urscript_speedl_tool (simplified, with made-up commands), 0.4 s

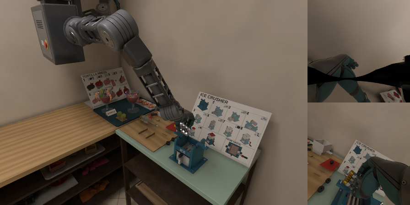R 149 493 772, 9 96 27, 70 -25 67, 38, tips 15 18 124, 21 71 125, 4 71 125, -12 69 121. L -339 -83 1668, 0 100 0, -77 0 -63, 96, tips 15 12 123, 21 -106 124, 4 -106 125, -13 -107 122. Base. Camera 1551, 0 42 91, 100 0 0

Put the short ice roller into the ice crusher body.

right: speedl(in_tool([-0.077, 0.067, 0.052, -0.22, 0.03, -0.01]), a=5)
right: rq_move(193)
right: set_thumb([0.000, 0.000, 0.000])
right: set_index([0.000, 0.000, 0.000])
right: set_middle([0.000, 0.000, 0.000])
right: set_ring([0.000, 0.000, 0.000])
left: speedl(in_tool([0.000, 0.000, 0.000, 0.00, 0.00, 0.00]), a=5)
left: rq_move(0)
left: set_thumb([0.000, 0.000, 0.000])
left: set_index([0.000, 0.000, 0.000])
left: set_middle([0.000, 0.000, 0.000])
left: set_ring([0.000, 0.000, 0.000])
set_base([0.000, 0.000, 0.000])
